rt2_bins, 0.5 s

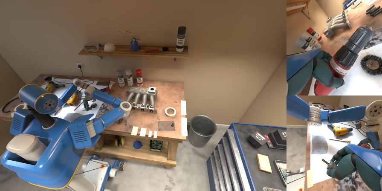R 386 7 123, -43 2 -90, 61 74 -28, 23, tips 15 27 124, 21 65 125, 4 65 125. L 628 64 57, 0 -1 -100, -47 88 -1, 56, tips 15 -12 124, 21 -82 125, 5 -85 125. Base. Camera -309 -722 1064, 69 18 -70, 19 -98 -7

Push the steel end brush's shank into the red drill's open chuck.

0 134 113 140 109 155 64 233 128 128 128 128 128 128 128 128 128 121 121 122 126 136 155 144 128 128 128 128 128 128 128 128 128 128 128 128
